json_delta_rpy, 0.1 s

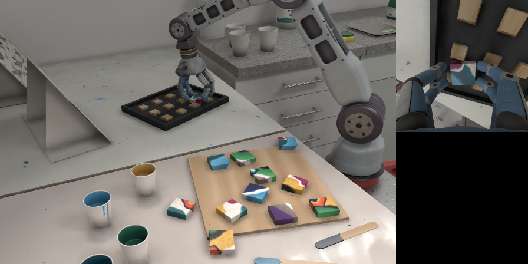R 678 -415 931, -15 3 -99, 64 -75 -13, 56, tips 18 -36 147, 18 36 147, -18 36 147, -18 -36 146. Camera 1116 844 1484, -29 -84 -47, -94 34 -5

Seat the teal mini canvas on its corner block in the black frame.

{"arm": {"grip": 0.50, "index": {"index_x": 0.0, "index_y": 1.2, "index_z": -0.9}}}
